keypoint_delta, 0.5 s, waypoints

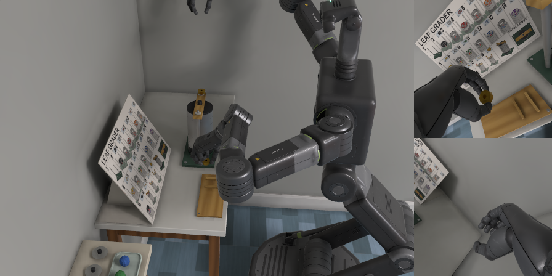R -26 649 1775, 0 100 0, -98 0 -22, 27, tips 15 26 124, 21 68 126, 4 68 125, -12 68 121, -28 70 109. L -6 976 1209, 0 100 1, 100 0 -9, 21, tips 15 -28 124, 24 -66 125, 6 -64 125, -10 -42 56, -22 -42 51. Base. Camera 1132, 0 59 81, 100 0 0

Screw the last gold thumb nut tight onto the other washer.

R501499501504501500495501498i500501500m500500500r500500500l500500500 L487415584485500511514501496t502488497i499506498m500505498r500500500l501501500 B500500500
